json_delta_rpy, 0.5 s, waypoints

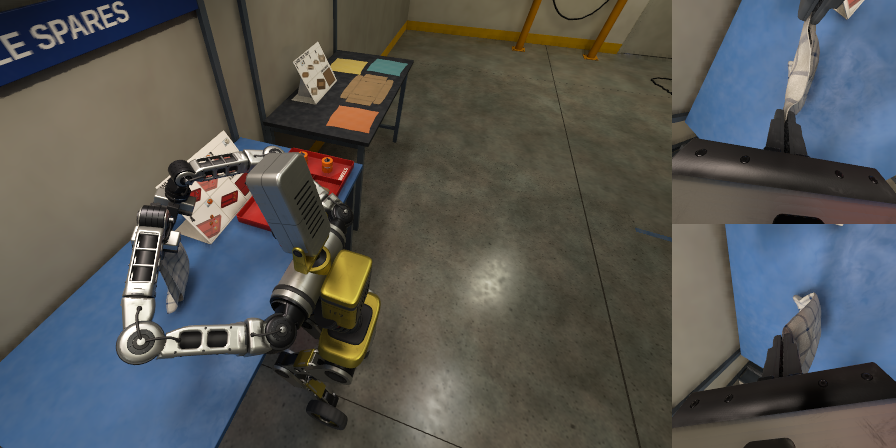R 535 42 260, 36 33 -87, -77 -42 -48, 2. L 477 152 259, 41 1 -91, -82 -44 -37, 3. Base. Camera -219 475 1005, 25 -63 -74, -93 -37 0

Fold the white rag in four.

{"right": {"position": {"x": -32.5, "y": -17.9, "z": -36.3}, "rotation": {"roll": -1.9, "pitch": 5.3, "yaw": 0.0}, "grip": 0.00}, "left": {"position": {"x": -32.7, "y": -18.2, "z": -36.0}, "rotation": {"roll": -0.8, "pitch": 4.1, "yaw": -0.1}, "grip": 0.04}, "base": {"forward": -0.2, "left": 0.0, "turn_left": 0.0}}
